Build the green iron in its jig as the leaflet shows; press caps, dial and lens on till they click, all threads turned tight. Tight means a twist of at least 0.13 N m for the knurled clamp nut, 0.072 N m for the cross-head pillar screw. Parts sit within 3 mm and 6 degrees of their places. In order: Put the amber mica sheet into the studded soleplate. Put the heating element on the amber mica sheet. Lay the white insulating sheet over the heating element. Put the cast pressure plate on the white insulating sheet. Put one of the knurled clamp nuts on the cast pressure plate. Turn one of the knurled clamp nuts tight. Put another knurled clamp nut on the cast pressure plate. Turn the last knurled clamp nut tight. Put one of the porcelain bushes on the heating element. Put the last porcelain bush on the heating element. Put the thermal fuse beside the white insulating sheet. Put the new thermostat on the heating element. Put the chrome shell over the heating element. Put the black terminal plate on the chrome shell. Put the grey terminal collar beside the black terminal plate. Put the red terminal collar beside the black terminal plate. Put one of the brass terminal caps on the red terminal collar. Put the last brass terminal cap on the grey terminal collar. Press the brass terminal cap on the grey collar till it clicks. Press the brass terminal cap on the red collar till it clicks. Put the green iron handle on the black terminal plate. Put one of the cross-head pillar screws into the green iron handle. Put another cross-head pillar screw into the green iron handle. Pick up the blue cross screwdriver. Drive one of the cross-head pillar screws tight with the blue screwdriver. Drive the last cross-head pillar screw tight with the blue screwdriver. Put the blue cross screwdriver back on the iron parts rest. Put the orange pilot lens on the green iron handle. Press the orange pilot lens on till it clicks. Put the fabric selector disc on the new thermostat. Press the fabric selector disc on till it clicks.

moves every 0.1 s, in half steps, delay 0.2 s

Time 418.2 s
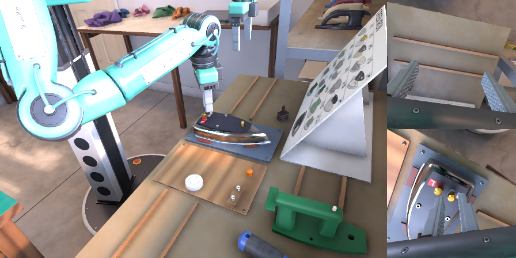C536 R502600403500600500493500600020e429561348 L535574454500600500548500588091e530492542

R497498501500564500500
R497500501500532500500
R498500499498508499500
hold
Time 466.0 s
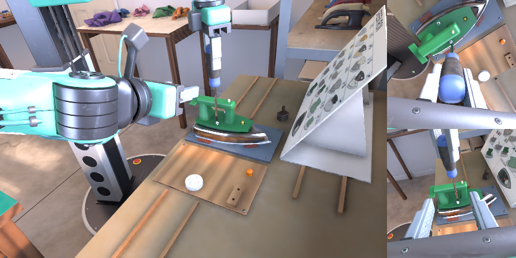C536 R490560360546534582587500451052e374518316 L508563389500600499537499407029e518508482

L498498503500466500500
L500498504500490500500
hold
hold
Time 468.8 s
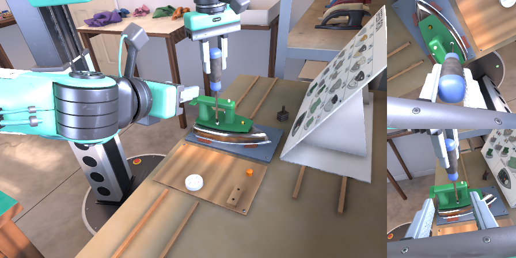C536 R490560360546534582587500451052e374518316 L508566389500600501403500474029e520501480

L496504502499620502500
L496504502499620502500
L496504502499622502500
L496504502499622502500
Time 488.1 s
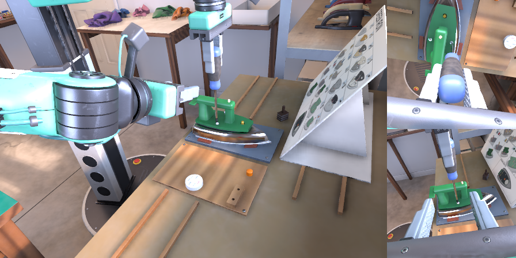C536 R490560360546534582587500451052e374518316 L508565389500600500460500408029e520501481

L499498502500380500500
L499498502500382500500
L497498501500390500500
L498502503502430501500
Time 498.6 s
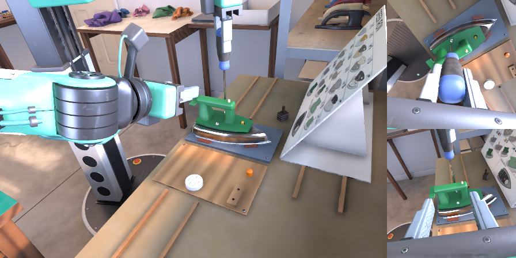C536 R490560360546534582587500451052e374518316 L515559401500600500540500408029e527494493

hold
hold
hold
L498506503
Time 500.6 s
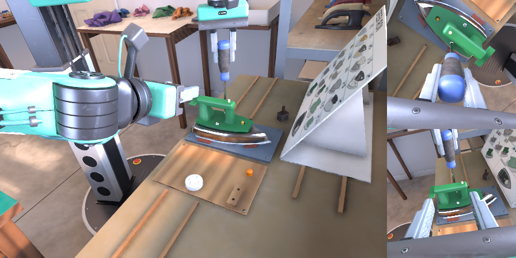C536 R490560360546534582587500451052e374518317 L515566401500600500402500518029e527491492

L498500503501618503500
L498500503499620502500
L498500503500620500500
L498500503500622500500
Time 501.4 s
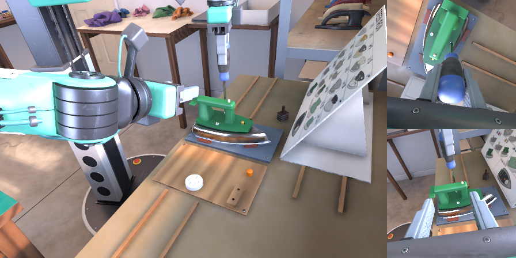C536 R490560360546534582587500451052e374518316 L515566401500600500535500594029e527488491

hold
hold
hold
L498494503500492500500
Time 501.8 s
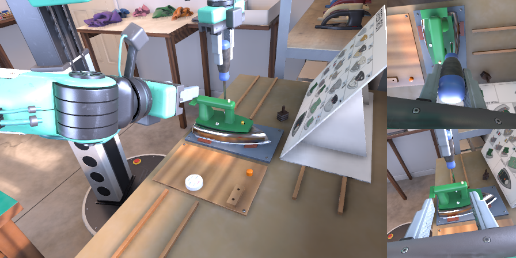C536 R490560360546534582587500451052e374518317 L515566401500600500571500571029e527487491

L498490503500478500500
L501490503502440501500
L501494503502404501500
L498496503501386498500
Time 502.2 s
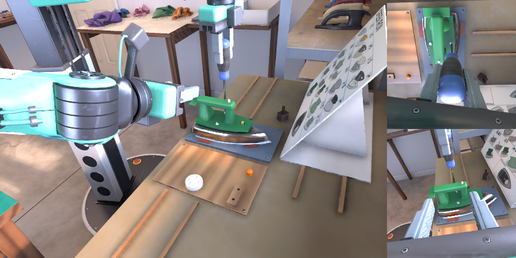C536 R490560360546534582587500451052e374518316 L515565401500600500562500578029e527487491

L498498503501382498500
L498498503500382500500
L500498504500380500500
L500496504501382498500
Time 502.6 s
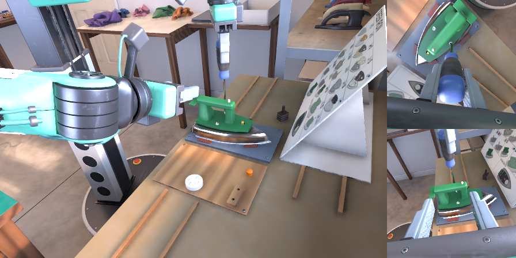C536 R490560360546534582587500451052e374518316 L515565401500600501485499599029e527488491

L498498503501382498500
L496498502501380498500
L496498502501380498500
L496496502500382500500
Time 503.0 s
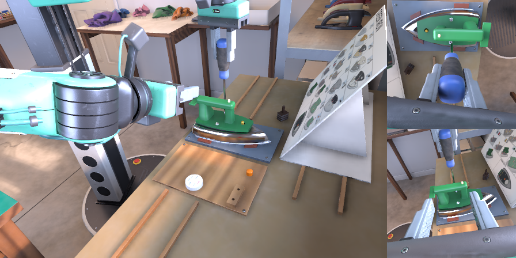C536 R490560360546534582587500451052e374518316 L515565402500600501415499553029e527489492

L498498503500382500500
L498498503501382498500
L497498501501382498500
L497496501501382498500
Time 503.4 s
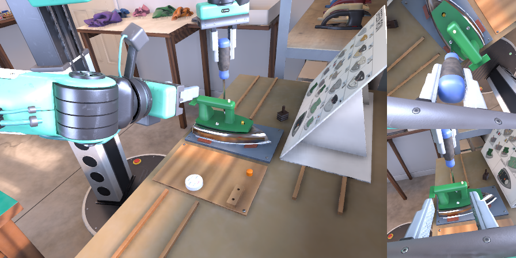C536 R490560360546534582587500451052e374518316 L515565402499600500404499470029e527491493

L497498501500382500500
L497498501500382500500
L499498502501382498500
L499498502501380498500
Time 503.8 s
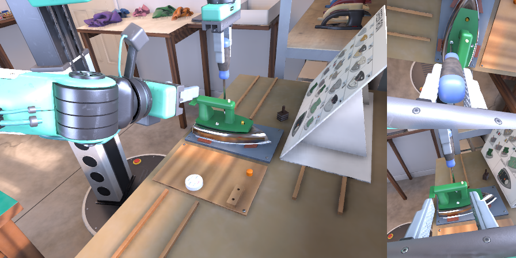C536 R490560360546534582587500451052e374518316 L515565401499600500460499409029e527493493

L499498502500382500500e498508496
L499496502500380500500
L499498502500390500500
L498504503500430500500
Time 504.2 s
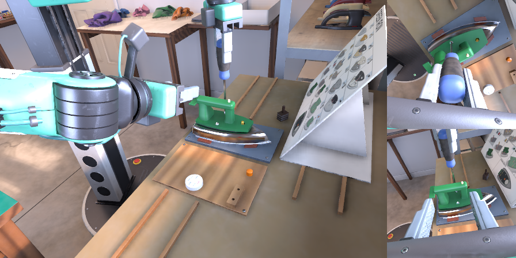C536 R490560360546534582587500451052e374518316 L515565401500600500543500410029e526496493

L498508503500480500500
L498504503500544500500
L497500501500592500500
L498500503498616499500
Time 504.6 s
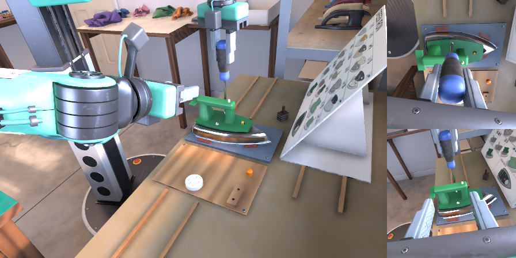C536 R490560360546534582587500451052e374518316 L515566401500600500573500432029e526497493

L498500503497620501500
L498500503499620502500
L498500503499618502500
L496500502499620502500
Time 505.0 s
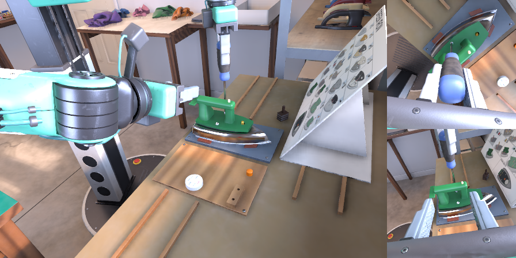C536 R490560360546534582587500451052e374518317 L515566401500600500499500400029e526495493

L498500503499622502500
L497500505499622502500
L497500505499620502500
L498500503499620502500
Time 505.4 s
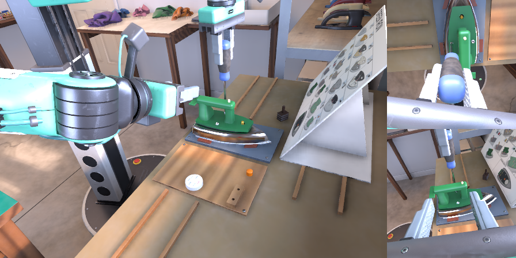C536 R490560360546534582587500451052e374518317 L515566401500600500423500436029e526492492

L498500503501620503500
L498500503501622503500
L498500503502622501500
L498500503502620501500
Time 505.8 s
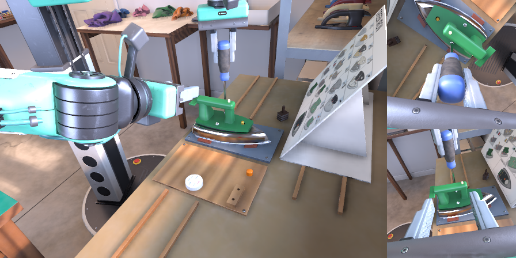C536 R490560360546534582587500451052e374518316 L515566401500600500402500518029e527491492

L498500503502620501500
L500500504501620503500
L500500504502620501500
L498500503502620501500
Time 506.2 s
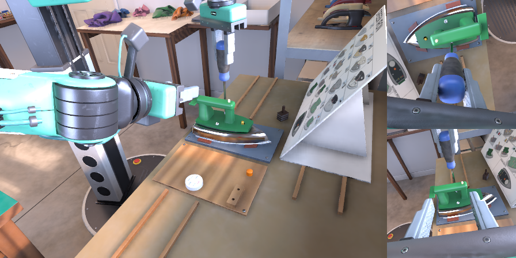C536 R490560360546534582587500451052e374518316 L515566401500600500450500587029e527489491

L498500503502622501500
L498500503502620501500
L498500503500610500500
L498500503500572500500
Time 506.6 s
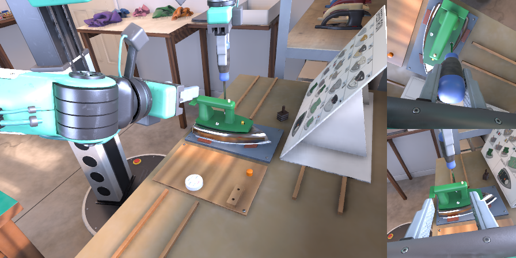C536 R490560360546534582587500451052e374518316 L515566401500600500535500594029e527488491

L498500503500530500500
hold
hold
L500494504502490501500
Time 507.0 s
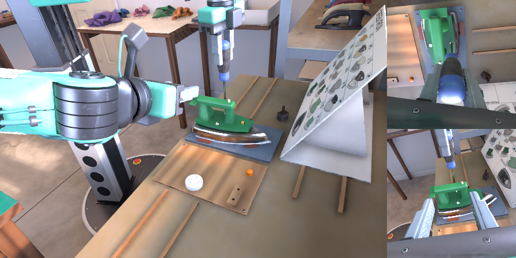C536 R490560360546534582587500451052e374518316 L515566401501600500571500570029e527487491

L500490504502476501500
L500490504502440501500
L499494502501404498500
L499496502501386498500
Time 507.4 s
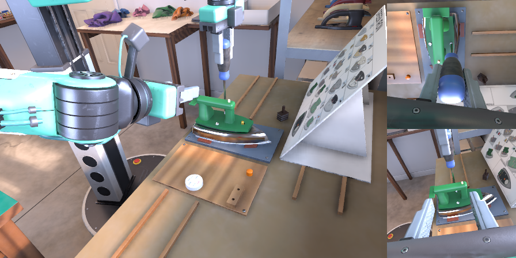C536 R490560360546534582587500451052e374518316 L515565401500600501562500579029e527487491

L499498502501382498500
L498498503500382500500
L498498503500380500500
L498496503501382498500
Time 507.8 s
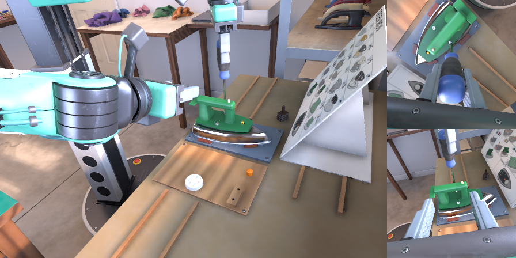C536 R490560360546534582587500451052e374518316 L515565401500600501485499599029e527488491

L498496503501382498500
L498498503499382497500
L498498503501382498500
L498498503500384500500
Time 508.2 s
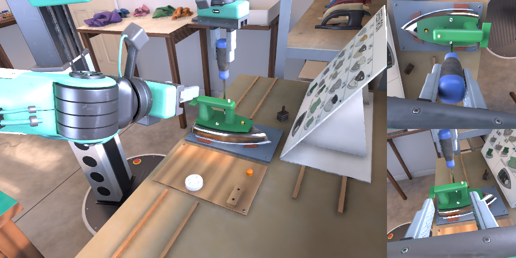C536 R490560360546534582587500451052e374518316 L515565401499600501415499553029e527489491

L496498502500382500500e499500497
L496498502500380500500
L497496501501382498500
L499496502501384498500
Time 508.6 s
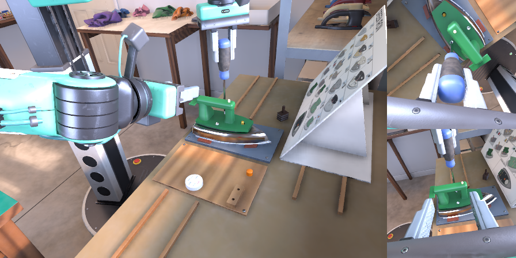C536 R490560360546534582587500451052e374518316 L515565402499600500405499470029e527490492

L497498501501384498500
L496498502500380500500
L499498502500380500500
L501498503501382498500
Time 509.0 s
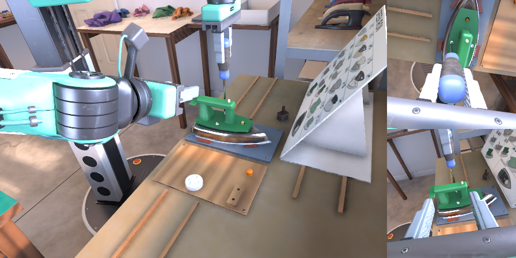C536 R490560360546534582587500451052e374518316 L515565401500600500460500409029e527491492

L499498502501382498500
L497498501500380500500
L497498501500388500500
L498502503500428500500
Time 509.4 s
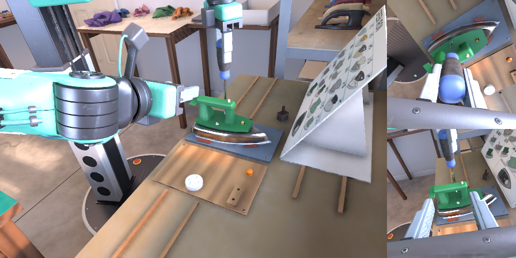C536 R490560360546534582587500451052e374518316 L515565401500600500543499410029e527493493

L498506503500480500500
L498506503500544500500
L499502502500592500500
L498500503499616502500
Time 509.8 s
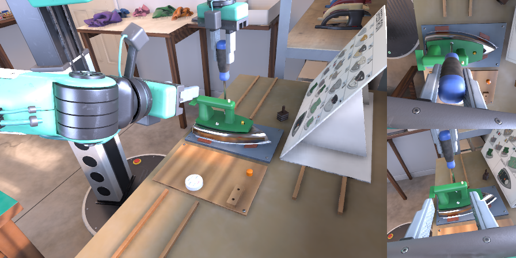C536 R490560360546534582587500451052e374518316 L515566401500600500573500431029e526496493

L498500503497620501500
L498500503497620501500
L496500502499618502500
L496500502500620500500
